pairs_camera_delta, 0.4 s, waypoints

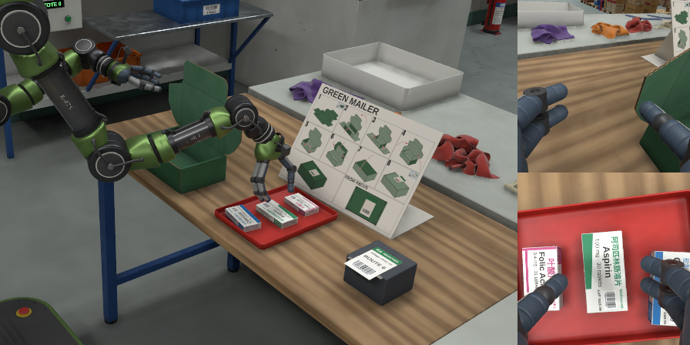R 49 50 1836, 17 97 17, -78 24 -58, 71, tips 0 -44 146, 12 43 147, -12 43 147. L -318 -276 2182, 91 26 32, 17 47 -87, 70, tips 0 44 145, 12 -43 146, -12 -43 146. Base. Camera 1748, 7 -88 -46

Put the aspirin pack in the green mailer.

R: position x=-2 y=+49 z=+24 rotation rx=-0.1 ry=+0.0 rz=-0.2 grip=+1 thumb thumb_x=+0 thumb_y=+0 thumb_z=+0 index index_x=+0 index_y=+0 index_z=+0 middle middle_x=+0 middle_y=+1 middle_z=+0 | L: position x=+0 y=+0 z=+0 rotation rx=+0.0 ry=-0.1 rz=+0.2 grip=+1 thumb thumb_x=+0 thumb_y=+0 thumb_z=+0 index index_x=+0 index_y=+0 index_z=+0 middle middle_x=+0 middle_y=+0 middle_z=+0 | base forward=+0 left=+0 turn_left=+0.0
